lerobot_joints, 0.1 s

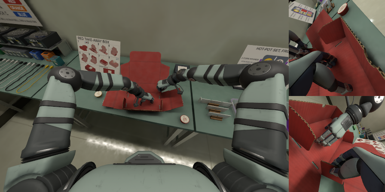R joints 118 26 30 88 1 -26 -99, 566 -118 894, 21 -2 -98, 10 100 0, 0, tips 10 32 105, 17 43 104, 3 43 105, -10 43 102. L joints 106 14 50 92 22 -10 -81, 490 -13 837, -1 10 -100, -26 96 10, 68, tips 12 0 104, 16 -84 104, 4 -77 104, -10 -79 102. Torso joints 708. Base. Head 0 54. Camera 126 1 1431, 59 0 -81, 0 -100 0
{"right_j1.pos": 118.0, "right_j2.pos": 25.6, "right_j3.pos": 30.5, "right_j4.pos": 87.7, "right_j5.pos": 0.8, "right_j6.pos": -25.8, "right_j7.pos": -99.0, "right_grip.pos": 0, "right_thumb_x.pos": 9.5, "right_thumb_y.pos": 31.8, "right_thumb_z.pos": 104.6, "right_index_x.pos": 17.0, "right_index_y.pos": 43.0, "right_index_z.pos": 104.3, "right_middle_x.pos": 3.4, "right_middle_y.pos": 42.9, "right_middle_z.pos": 105.1, "right_ring_x.pos": -9.8, "right_ring_y.pos": 43.3, "right_ring_z.pos": 102.3, "left_j1.pos": 105.9, "left_j2.pos": 13.8, "left_j3.pos": 50.4, "left_j4.pos": 91.9, "left_j5.pos": 22.0, "left_j6.pos": -10.0, "left_j7.pos": -80.8, "left_grip.pos": 85, "left_thumb_x.pos": 12.2, "left_thumb_y.pos": 0.3, "left_thumb_z.pos": 104.2, "left_index_x.pos": 16.1, "left_index_y.pos": -84.3, "left_index_z.pos": 104.1, "left_middle_x.pos": 3.9, "left_middle_y.pos": -76.7, "left_middle_z.pos": 104.2, "left_ring_x.pos": -10.3, "left_ring_y.pos": -78.9, "left_ring_z.pos": 102.2, "t1.pos": 707.5, "forward.pos": 0.0, "left.pos": 0.0, "turn_left.pos": 0.0, "pan.pos": 0.1, "tilt.pos": 53.9}

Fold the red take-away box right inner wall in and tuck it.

{"right_j1.pos": 117.5, "right_j2.pos": 26.6, "right_j3.pos": 29.6, "right_j4.pos": 91.5, "right_j5.pos": 0.6, "right_j6.pos": -23.0, "right_j7.pos": -98.9, "right_grip.pos": 0, "right_thumb_x.pos": 18.5, "right_thumb_y.pos": 48.8, "right_thumb_z.pos": 98.6, "right_index_x.pos": 16.9, "right_index_y.pos": 40.8, "right_index_z.pos": 103.3, "right_middle_x.pos": 3.9, "right_middle_y.pos": 38.2, "right_middle_z.pos": 103.2, "right_ring_x.pos": -9.3, "right_ring_y.pos": 38.7, "right_ring_z.pos": 100.4, "left_j1.pos": 105.3, "left_j2.pos": 12.4, "left_j3.pos": 49.8, "left_j4.pos": 90.6, "left_j5.pos": 23.2, "left_j6.pos": -10.8, "left_j7.pos": -80.5, "left_grip.pos": 89, "left_thumb_x.pos": 12.2, "left_thumb_y.pos": 0.7, "left_thumb_z.pos": 104.2, "left_index_x.pos": 17.1, "left_index_y.pos": -83.3, "left_index_z.pos": 104.1, "left_middle_x.pos": 2.8, "left_middle_y.pos": -83.8, "left_middle_z.pos": 105.6, "left_ring_x.pos": -10.2, "left_ring_y.pos": -78.9, "left_ring_z.pos": 102.2, "t1.pos": 706.6, "forward.pos": 0.0, "left.pos": 0.0, "turn_left.pos": 0.0, "pan.pos": 0.1, "tilt.pos": 53.9}
